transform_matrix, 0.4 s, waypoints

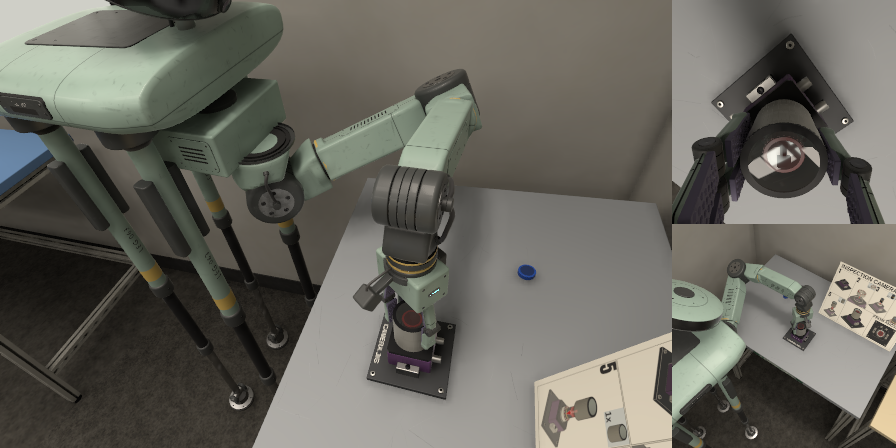R 559 -165 91, 0 0 -100, 85 -53 0, 55. Base. Camera 661 -483 624, -39 62 -68, 90 42 -14
matrix: 0.534 0.845 0.002 0.559 0.845 -0.534 0.001 -0.165 0.002 0.002 -1.000 0.091; gripper: 0.055
base: 0.000 0.000 0.000

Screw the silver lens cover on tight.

matrix: 1.000 0.019 0.000 0.559 0.019 -1.000 -0.002 -0.165 0.000 0.002 -1.000 0.091; gripper: 0.047
